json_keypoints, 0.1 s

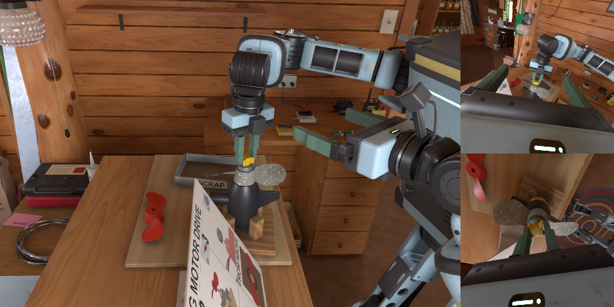R 482 -173 242, 0 0 -100, -94 -35 0, 27. L 418 63 429, 41 -91 -7, -91 -41 2, 110. Camera 679 519 658, -20 -85 -49, -98 21 3
{"right": {"points": [481.5, -173.2, 362.5, 503.6, -164.9, 242.5, 459.8, -181.3, 242.4]}, "left": {"points": [369.1, 172.2, 437.2, 358.5, 36.3, 430.4, 477.1, 89.3, 428.0]}}

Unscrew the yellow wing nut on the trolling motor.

{"right": {"points": [481.6, -173.0, 362.3, 487.6, -166.1, 242.3, 474.4, -181.1, 242.4]}, "left": {"points": [369.1, 172.2, 436.4, 358.5, 36.3, 429.6, 477.2, 89.3, 427.0]}}
